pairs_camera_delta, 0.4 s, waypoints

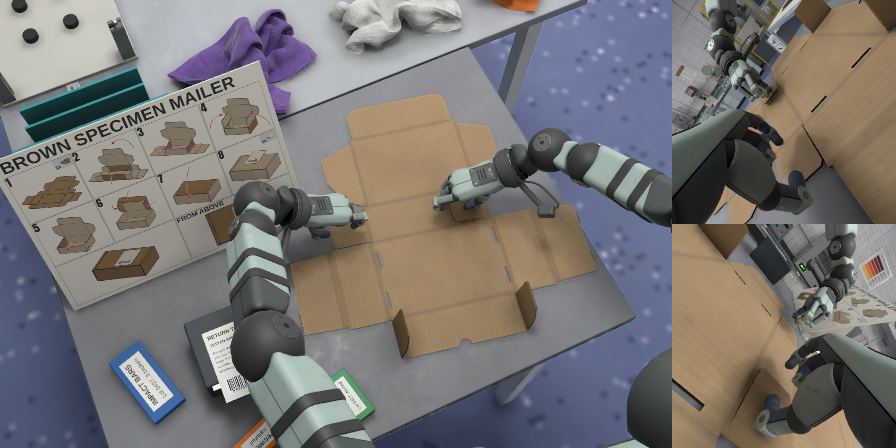R 200 -26 1398, -28 42 86, -94 5 -33, 22, tips 14 16 90, 13 64 91, 5 37 62, -8 34 56. L 9 12 1376, 19 34 92, -95 31 8, 22, tips 13 -15 90, 13 -63 92, 5 -37 62, -8 -34 55. Base. Camera 1287, -2 -40 -92

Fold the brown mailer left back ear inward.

R: position x=+0 y=+3 z=+4 rotation rx=-0.3 ry=-0.2 rz=+0.1 grip=+4 thumb thumb_x=+1 thumb_y=-4 thumb_z=+2 index index_x=+0 index_y=+0 index_z=+0 middle middle_x=+0 middle_y=+0 middle_z=+0 ring ring_x=+0 ring_y=+0 ring_z=+0 | L: position x=+0 y=+6 z=+22 rotation rx=-0.1 ry=+0.0 rz=+0.0 grip=+1 thumb thumb_x=+0 thumb_y=+0 thumb_z=+0 index index_x=+0 index_y=+0 index_z=+0 middle middle_x=+0 middle_y=+0 middle_z=+0 ring ring_x=+1 ring_y=+0 ring_z=+0 | base forward=+0 left=+0 turn_left=+0.0
